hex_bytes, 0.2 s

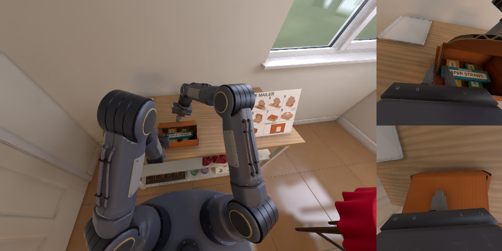R -65 595 526, -31 95 -4, 94 31 11, 0. L -165 622 427, -11 54 84, 99 -5 16, 24. Base. Head -6 51. Camera 729, 0 78 63, 100 0 0

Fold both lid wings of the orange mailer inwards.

800800800800800800FFA807805728800800800C7D800800800800800
